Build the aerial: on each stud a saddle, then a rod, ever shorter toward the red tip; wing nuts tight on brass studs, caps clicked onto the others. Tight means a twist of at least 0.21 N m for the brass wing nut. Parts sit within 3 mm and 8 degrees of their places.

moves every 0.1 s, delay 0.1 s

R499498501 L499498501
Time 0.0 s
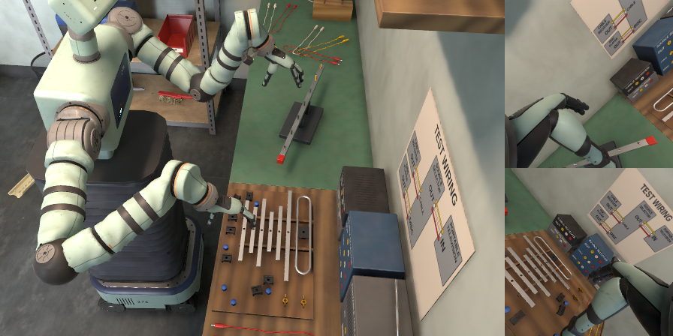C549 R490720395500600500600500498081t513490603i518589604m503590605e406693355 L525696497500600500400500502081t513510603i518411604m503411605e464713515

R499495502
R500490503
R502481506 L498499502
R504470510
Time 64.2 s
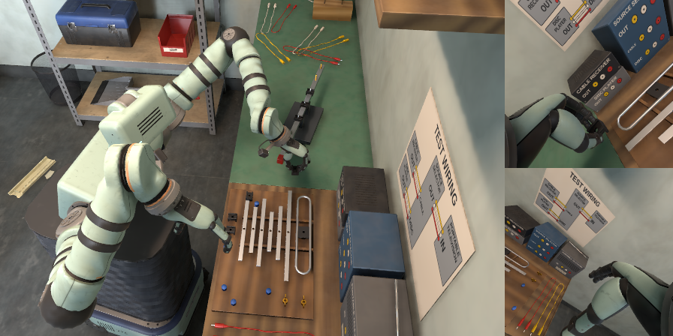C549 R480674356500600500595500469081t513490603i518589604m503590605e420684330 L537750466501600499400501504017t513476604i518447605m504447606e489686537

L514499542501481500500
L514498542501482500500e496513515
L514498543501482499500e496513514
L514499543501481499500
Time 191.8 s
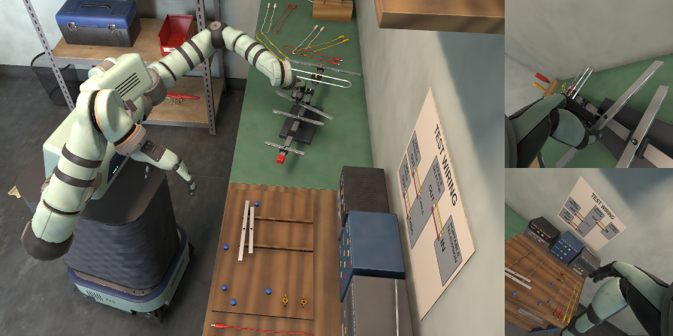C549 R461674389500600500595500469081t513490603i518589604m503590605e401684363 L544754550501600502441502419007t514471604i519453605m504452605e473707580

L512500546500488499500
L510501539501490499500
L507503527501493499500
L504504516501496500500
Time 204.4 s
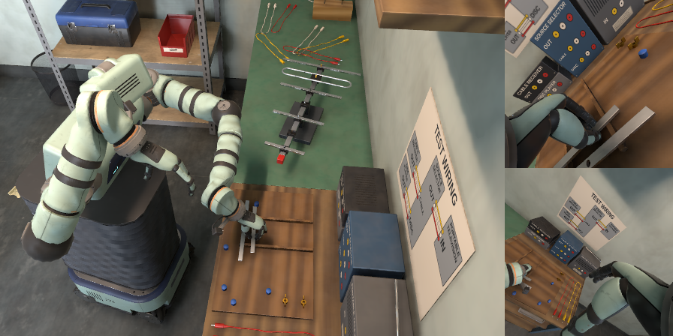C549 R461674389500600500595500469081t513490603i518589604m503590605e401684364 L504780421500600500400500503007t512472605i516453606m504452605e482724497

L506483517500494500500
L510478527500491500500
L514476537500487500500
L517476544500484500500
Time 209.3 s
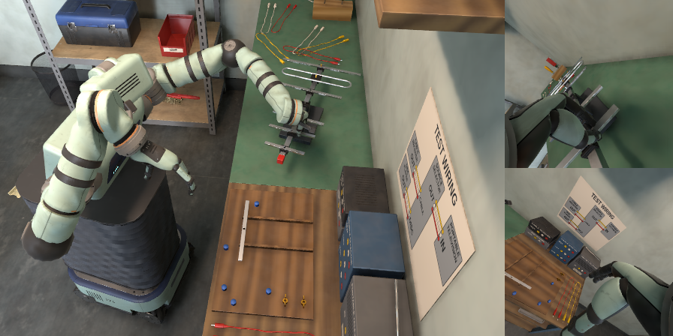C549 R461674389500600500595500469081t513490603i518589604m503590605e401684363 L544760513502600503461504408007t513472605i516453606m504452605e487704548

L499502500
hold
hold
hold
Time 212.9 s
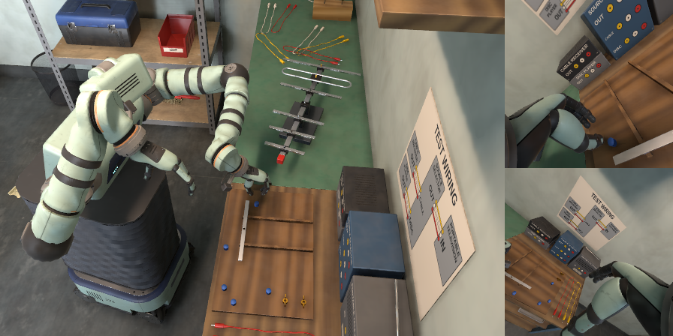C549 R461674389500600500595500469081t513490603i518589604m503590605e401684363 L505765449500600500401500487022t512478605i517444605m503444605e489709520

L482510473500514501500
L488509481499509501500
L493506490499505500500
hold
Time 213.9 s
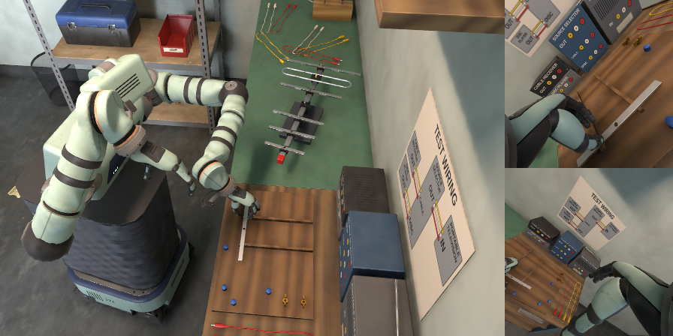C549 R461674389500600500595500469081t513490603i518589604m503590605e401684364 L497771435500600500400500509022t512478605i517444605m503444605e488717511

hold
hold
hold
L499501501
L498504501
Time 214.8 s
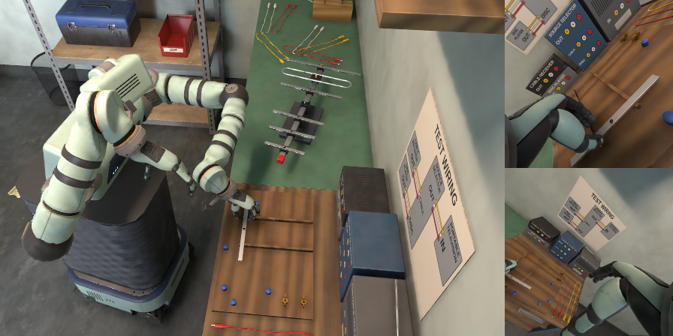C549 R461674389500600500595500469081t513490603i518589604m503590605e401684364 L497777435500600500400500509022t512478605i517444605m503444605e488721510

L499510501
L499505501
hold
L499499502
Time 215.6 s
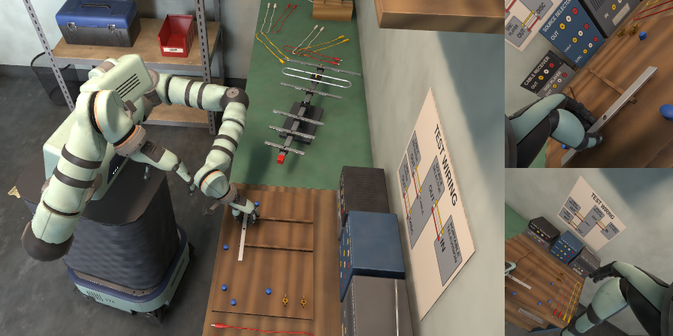C549 R461674389500600500595500469081t513490603i518589604m503590605e401684364 L497780435500600500400500509014t513474605i517448605m503447605e488723510

Lt500495500i500505500m500505500
Lt500499500i500501500m500503500
Lt501491497i500505498m501502499
Lt502483494i500509496m501504498
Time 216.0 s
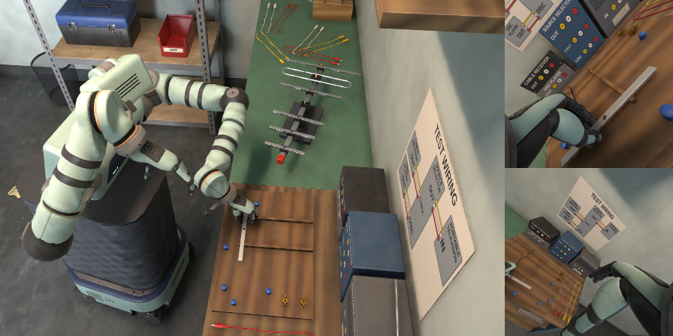C549 R461674389500600500595500469081t513490603i518589604m503590605e401684364 L497780435500600500400500509010t512472605i518450606m503450606e488723510

Lt502478491i499513495m501506497
Li499513495
Li499514495m500507497
hold
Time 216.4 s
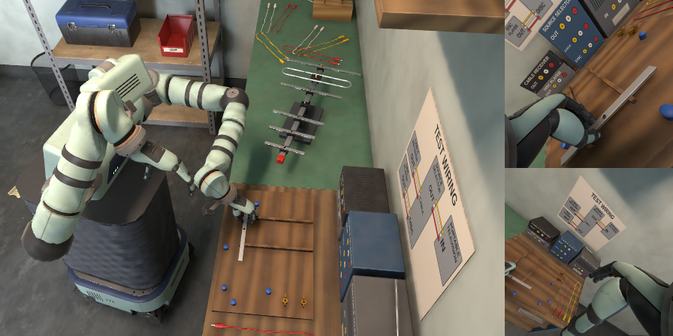C549 R461674389500600500595500469081t513490603i518589604m503590605e401684364 L497780435500600500400500509007t513470604i518451606m504450605e488723510

Lm500508496
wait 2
L500495502
L501490505500499500500
L504484513500496500500
L507479523500493500500
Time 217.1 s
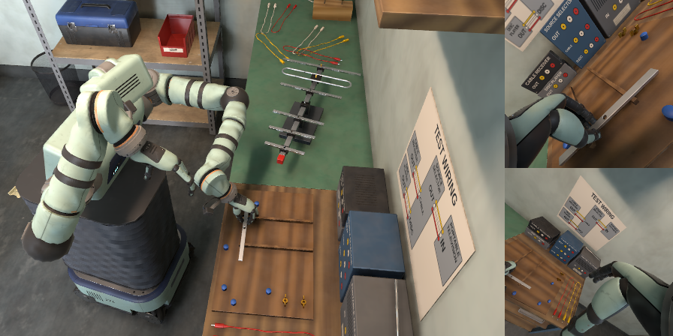C549 R461674389500600500595500469081t513490603i518589604m503590605e401684364 L497779436500600500400500509007t513470605i518451606m504451605e489722511

L511477533500490499500
L514477541500488499500
L516477545500487500500
L517477546500487500500
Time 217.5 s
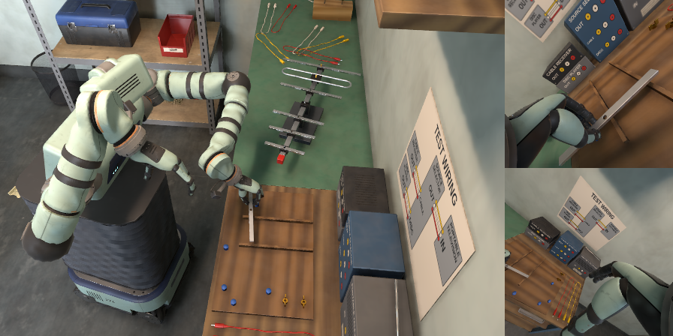C549 R461674389500600500595500469081t513490603i518589604m503590605e401684364 L502770449501600500400501495007t513470605i518451606m504451605e490713522

L517477546501486500500
L516478546501486500500
L517479546501486500500e495491533
L517481547501486500500
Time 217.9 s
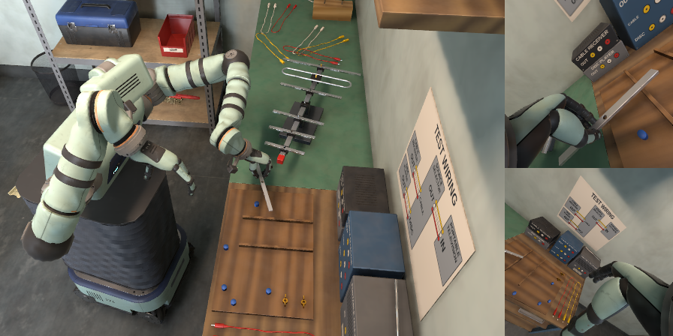C549 R461674389500600500595500469081t513490603i518589604m503590605e401684363 L510761469501600500403501475007t513470605i518451606m504451605e489705538

L517486548501486500500
L518492549501485499500
L519496550501485499500
L519498550501485500500
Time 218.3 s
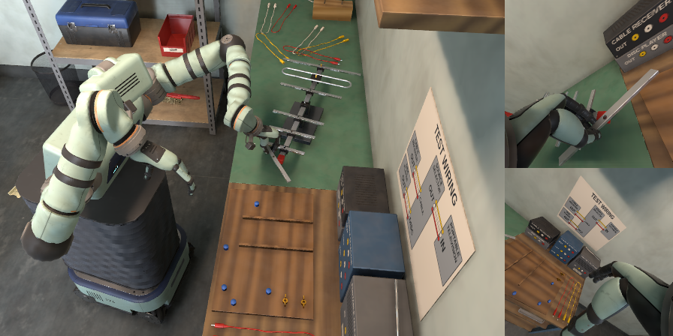C549 R461674389500600500595500469081t513490603i518589604m503590605e401684363 L518755489501600500411501455007t513470605i518451606m504451605e485702553

L518498549501485500500
L517498549501485499500
L517498549501486499500t503480492i499514494m500507497
L518498548501486500500
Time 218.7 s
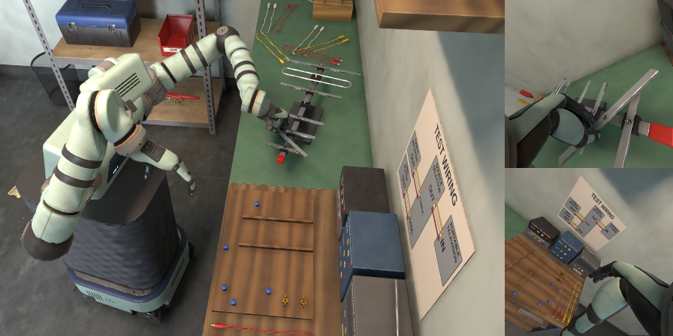C549 R461674389500600500595500469081t513490603i518589604m503590605e401684363 L527755511502600501423502436007t513470605i518451606m504451605e480702565

L518499548501485500500
L518499549501485499500
L517498548500486499500
L517498547500486499500
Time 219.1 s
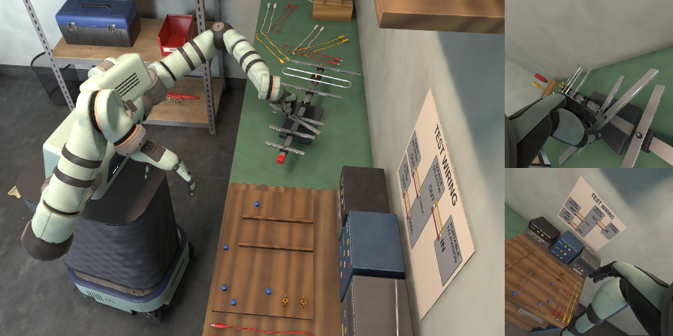C549 R461674389500600500595500469081t513490603i518589604m503590605e401684363 L536755533501600502439502420007t513470605i518451606m503451605e476704574

L515499543501487499500
L513499536501489499500
L509501525501493499500
L505503514501496499500
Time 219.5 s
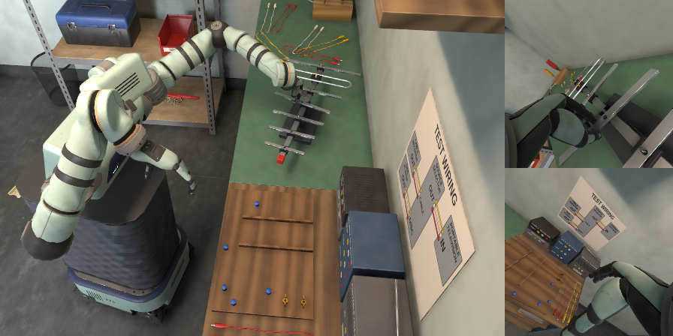C549 R461674389500600500595500469081t513490603i518589604m503590605e401684363 L543755551501600502456503410007t513470605i518451606m503451605e474706578

L501502506
hold
hold
hold
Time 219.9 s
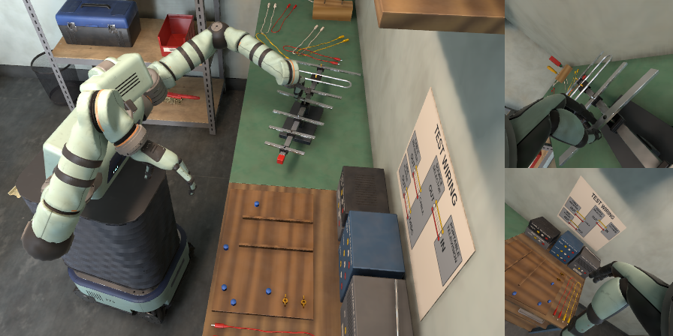C549 R461674389500600500595500469081t513490603i518589604m503590605e401684363 L545757555502600503460503409007t513470605i518451606m503451605e474706578

hold
L499498499
hold
L498498499
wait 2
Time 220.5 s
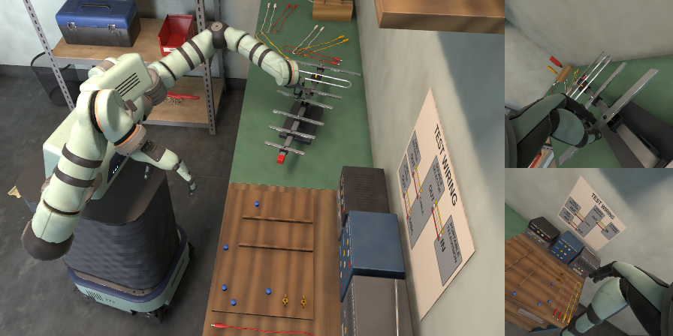C549 R461674389500600500595500469081t513490603i518589604m503590605e401684363 L544756555502600503459504409007t513470605i518451606m503451605e474706578

hold
L499499500499498499500
L500501500499496498500
L500502500499496498500
L500501500499496498500
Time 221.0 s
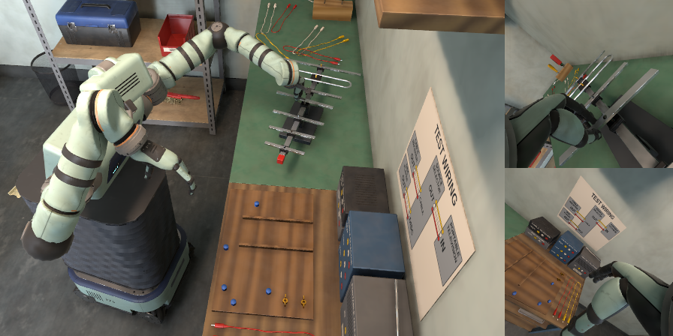C549 R461674389500600500595500469081t513490603i518589604m503590605e401684363 L545757555503600502462503407007t513470605i518451606m503451605e474707578

L499500500
L499500500
L499500500
L499501500
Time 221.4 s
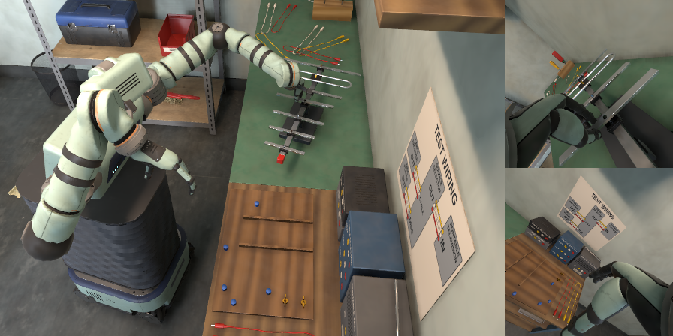C549 R461674389500600500595500469081t513490603i518589604m503590605e401684363 L545758555505600502466503406007t513470605i518451606m503451605e475707578

L499501500
L499501499
hold
L498499500
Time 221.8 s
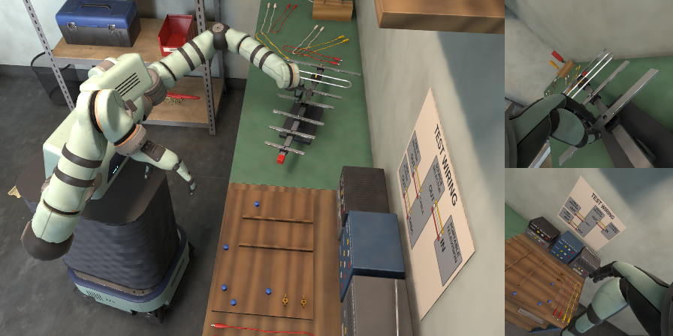C549 R461674389500600500595500469081t513490603i518589604m503590605e401684363 L545759555505600502466503406007t513470605i518451606m503451605e475707577

hold
hold
L499499500
L499501500499500499500
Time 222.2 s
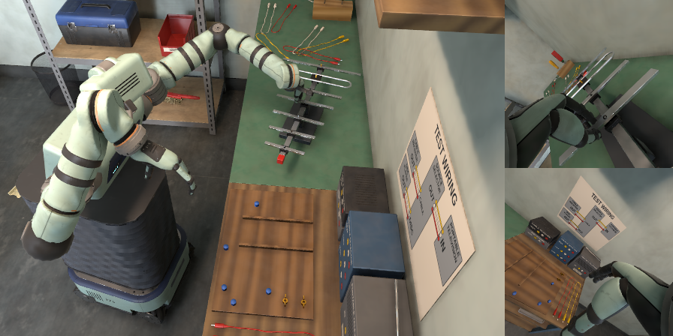C549 R461674389500600500595500469081t513490603i518589604m503590605e401684363 L545760555505600502466503406007t513470605i518451606m503451605e475707578

L499502500
L499502500
L499502500
L499501500
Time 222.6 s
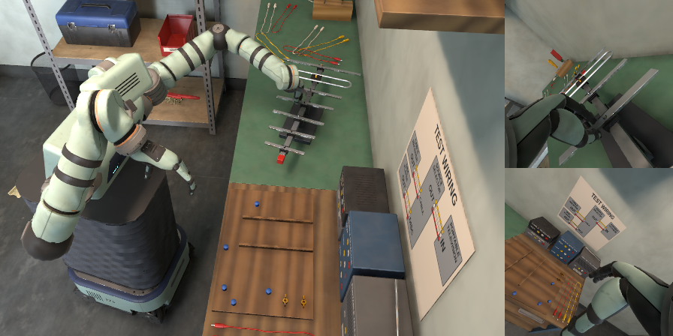C549 R461674389500600500595500469081t513490603i518589604m503590605e401684363 L545761555505600501466503406007t513470605i518451606m503451605e475708578

L499500500
hold
hold
Lt502484494i499511496m500505498
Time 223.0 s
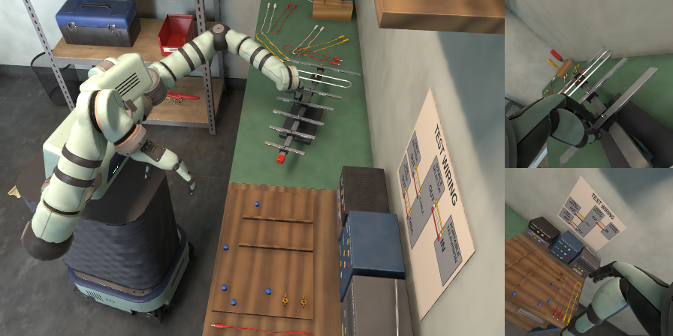C549 R461674389500600500595500469081t513490603i518589604m503590605e401684363 L545762555505600501466503406007t513470605i518451605m503451605e475708578

Lt501495499i499504499m500502500
Lt500501500i500499500m500499500
Lt500501500i500499500
Lt500501500i500498500m500498500
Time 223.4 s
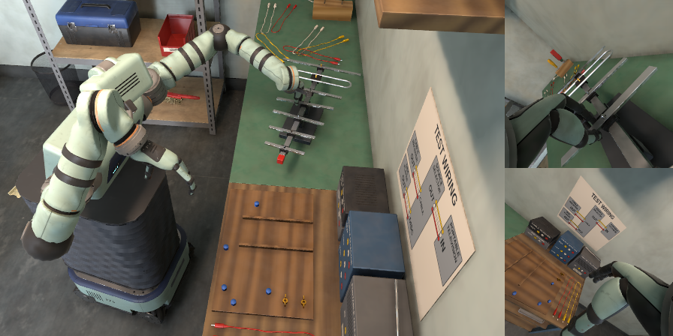C549 R461674389500600500595500469081t513490603i518589604m503590605e401684363 L545762555505600501466503406010t513472605i518450606m503449605e475708578

Lt500502500i500498500m500497500
Lt500505500i500495500m500495500
hold
Lm500498500
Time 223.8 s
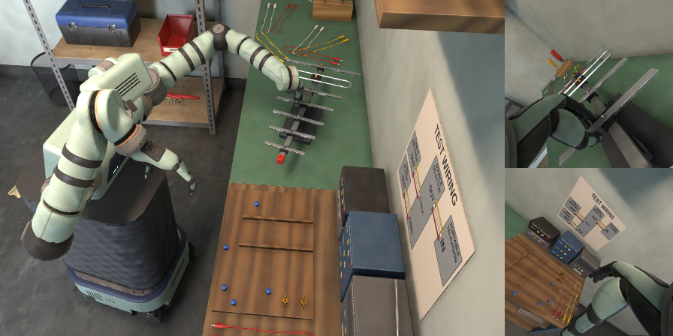C549 R461674389500600500595500469081t513490603i518589604m503590605e401684363 L545762555505600501466503406017t513475605i518446606m503445605e475708578

hold
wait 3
L499497500
L499496500
L499493500
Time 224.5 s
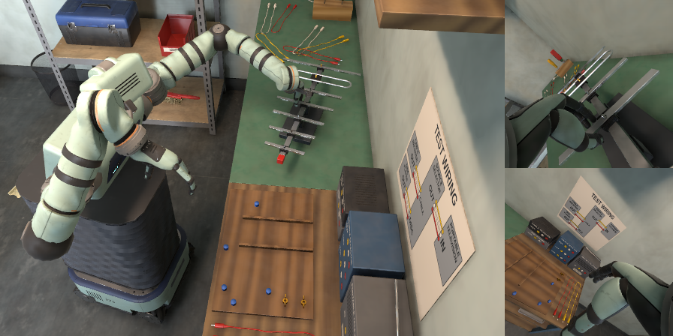C549 R461674389500600500595500469081t513490603i518589604m503590605e401684363 L545762555505600501466503406021t513477605i518444606m503444605e475708578

L498489500
L498482500
L499476500
L499479500
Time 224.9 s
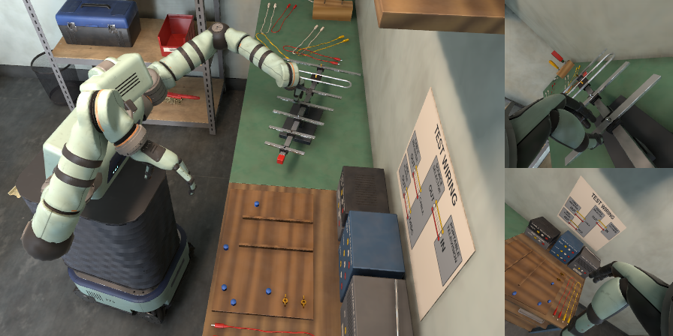C549 R461674389500600500595500469081t513490603i518589604m503590605e401684363 L545757555505600501466503406021t513477605i518444606m503444605e474707578

L498486499
L499492500
hold
hold
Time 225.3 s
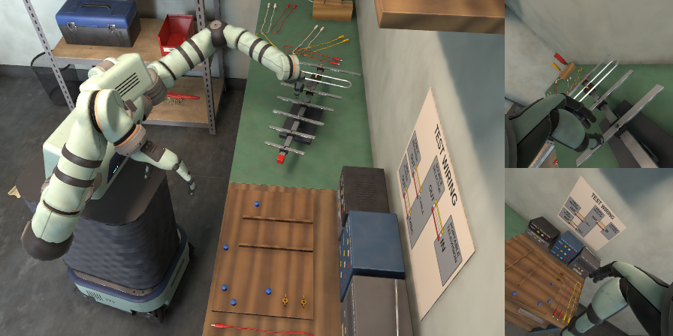C549 R461674389500600500595500469081t513490603i518589604m503590605e401684363 L545751555506600501466503406021t513477605i518444606m503444605e474705578

hold
Li499498500
Lt500508501i499490501m500507495
Lt500519501i497479501m501518480
Lt500528499i496473498m502519466
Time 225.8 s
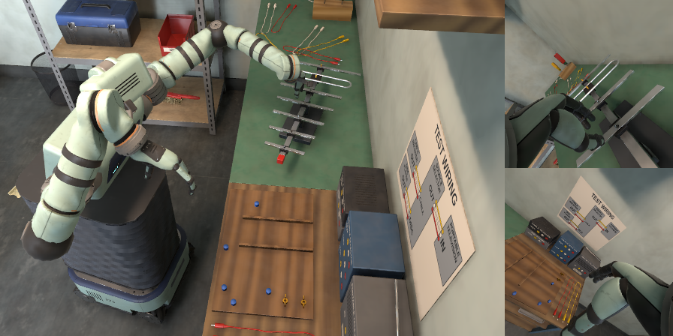C549 R461674389500600500595500469081t513490603i518589604m503590605e401684363 L545751555505600501466503406026t513482606i517438607m503449602e474705578

Lt500525497i496478496m501509470
Lt500516497i497487497m501501480
Lm500500490
Lm500500494
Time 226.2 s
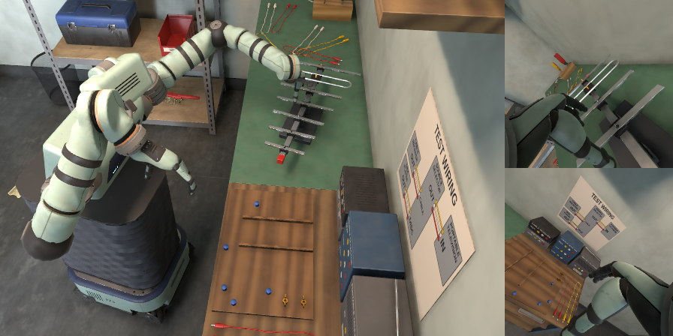C549 R461674389500600500595500469081t513490603i518589604m503590605e401684363 L545751555505600501466503406060t512510603i513411604m505463565e474705578

hold
L498498497500501500500t500490501i500505501
L497498491500502500500t500485501i500511501
L495498481500505500500t500486501i500512501
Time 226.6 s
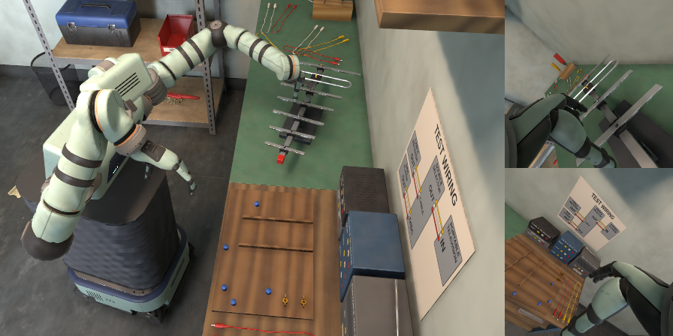C549 R461674389500600500595500469081t513490603i518589604m503590605e401684363 L545751554505600501465503406054t513505604i513414605m505463562e474705578

L493498469500509500500t500489500i500513500
L492498458500512501500t500488500i500513500
L491498451500514501500t500487500i500513500
L490498448500515501500t500489500i500513500
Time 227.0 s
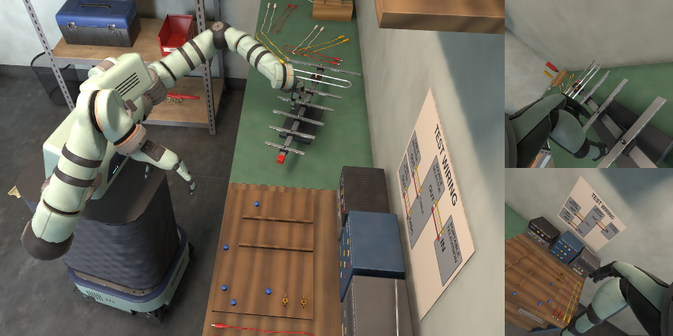C549 R461674389500600500595500469081t513490603i518589604m503590605e401684363 L542751539505600500451503413029t513489605i513432605m505463562e476704574

L489498448500515501500t500492500i500511500
L489498447500515501500t500496500i500505500
L489498447499515500500t500497500i500504500
L490500448499515500500t500498499
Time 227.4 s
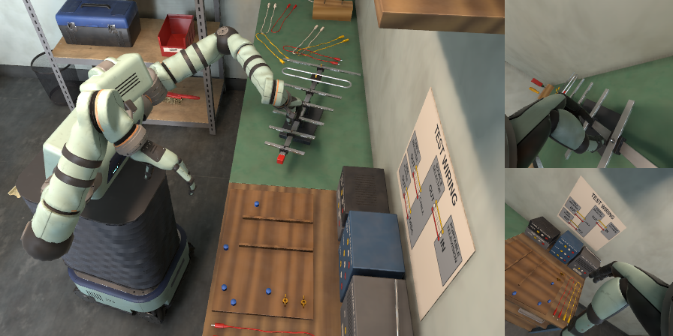C549 R461674389500600500595500469081t513490603i518589604m503590605e401684363 L538751515503600500432502426014t513480605i513442605m505463562e481703564

L490502448500515501500t501491498i501509498m500500499
L490505448500515501500t500497499i500503499m500500501
L490508449500515501500t501492498i501507498m500500499
L490511449499515501500t499503501i499496501m500500501
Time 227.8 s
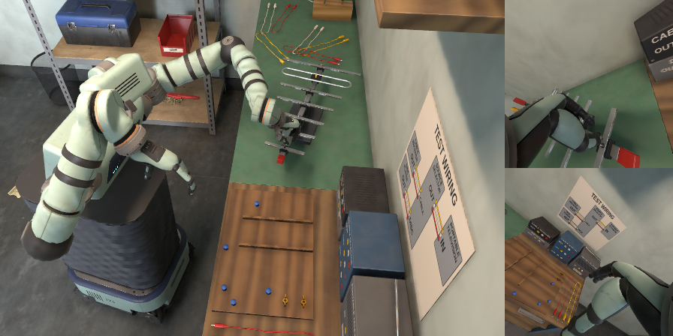C549 R461674389500600500595500469081t513490603i518589604m503590605e401684363 L533754489502600500416502446005t513473603i513449604m505463562e487704548

L490512449499515500500
L490511450499515500500
L490511450500515500500
L490512450500515500500t500501500
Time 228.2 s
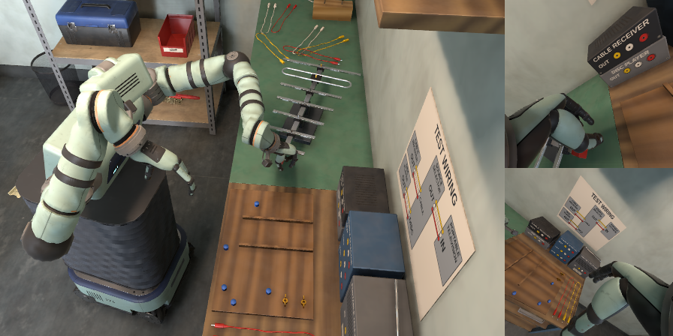C549 R461674389500600500595500469081t513490603i518589604m503590605e401684363 L529759469501600500407501464010t512477604i513445605m505463563e489708536

L490511450499515500500
L490512449499515500500
L490512449499515500500
L491511453500515500500
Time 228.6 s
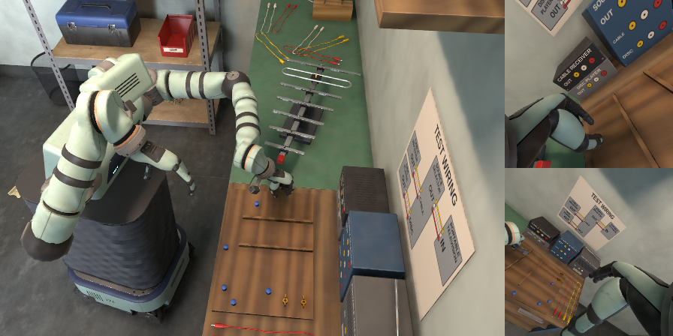C549 R461674389500600500595500469081t513490603i518589604m503590605e401684363 L525765446500600500401500486010t512477604i513445605m505463563e490714520

L492512458500513500500
L494511467499510499500
L496509479499507499500
L498505489499504499500
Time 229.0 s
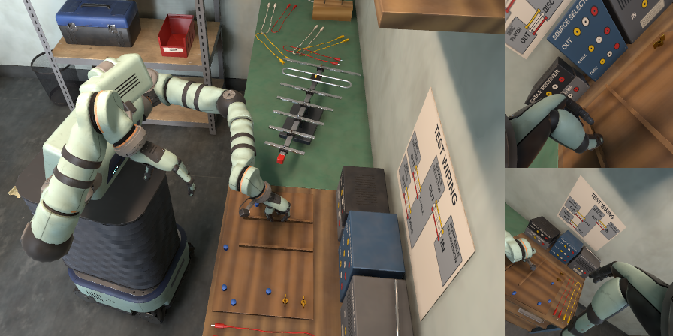C549 R461674388500600500595500469081t513490603i518589604m503590605e401684363 L521771429499600501400499504011t512477604i513445605m505463563e486721505

L499501497
hold
L500499502499500500500
hold
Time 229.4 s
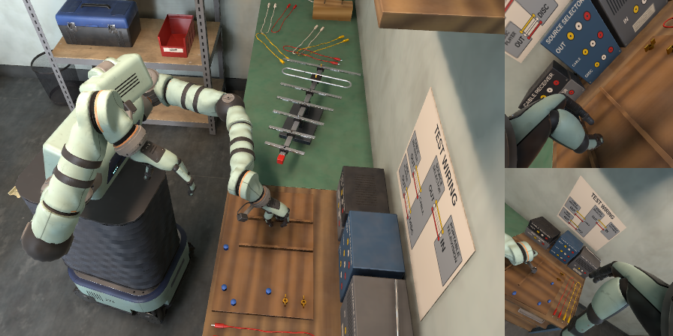C549 R461674389500600500595500469081t513490603i518589604m503590605e401684363 L521772427500600501400500506011t512477604i513445605m505463563e485722502

hold
L499498502
B500499500
B504494500
B511484500
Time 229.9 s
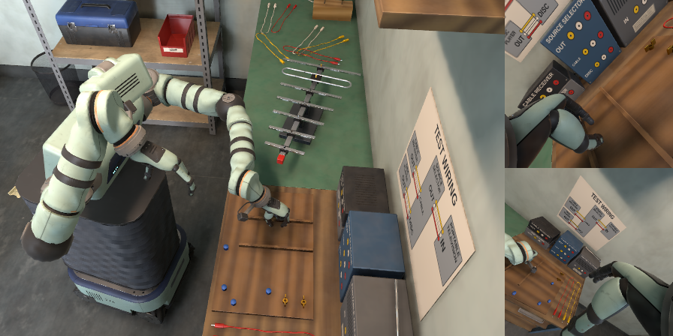C549 R461674389500600500595500469081t513490603i518589604m503590605e401684363 L521772427500600500400500506011t512477604i513445605m505463563e485723503

B519473500
B526464500
B531457500
B533453500
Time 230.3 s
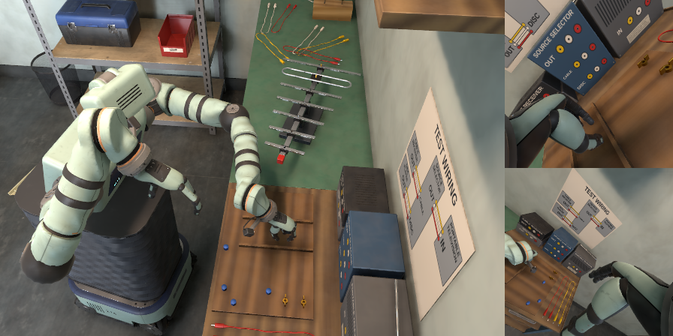C549 R466674373500600500595500469081t513490603i518589604m503590605e405685351 L526772411500600500400500506011t512477604i513445605m505463563e489723490

B534451500
B533453499
B531457499
B526464500
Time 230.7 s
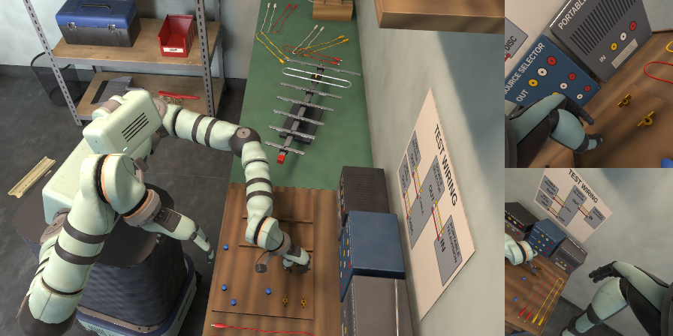C549 R473674348500600501595500469081t513490603i518589604m503590605e413684326 L534772386500600501400500506011t512477604i513445605m505463563e497723466

B519472500
B512483500
hold
hold
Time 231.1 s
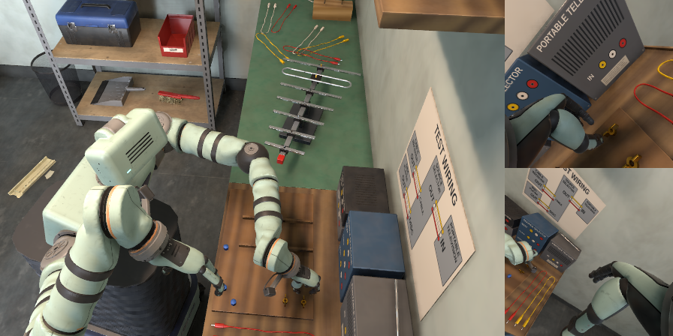C549 R477674335500600501595500469081t513490603i518589604m503590605e417684312 L538772374500600501400500506011t512477604i513445605m505463563e502722452

hold
hold
hold
hold
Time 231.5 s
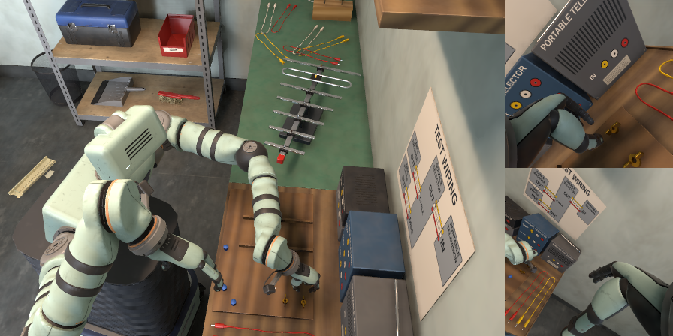C549 R477674337500600500595500469081t513490603i518589604m503590605e417684312 L537772375500600500400500506011t512477604i513445605m505463563e502723451

hold
hold
L499501501500501500500
R499499501 L499505499500502500500
